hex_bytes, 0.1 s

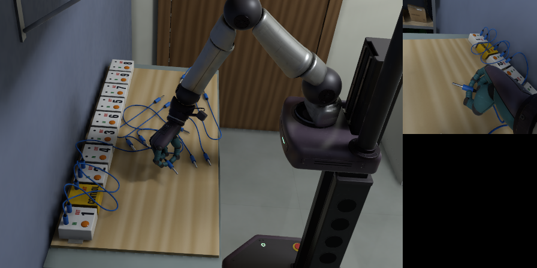R -26 1049 1178, 15 96 -21, -79 -1 -61, 2, tips 18 34 106, 18 57 108, 7 45 63, -10 42 56, -22 42 51. Base. Camera 1111, 5 61 79, 100 -7 0

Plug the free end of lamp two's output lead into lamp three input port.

73A83278D8116E9749FFF800800800800800800800800800800800800800800800800800800
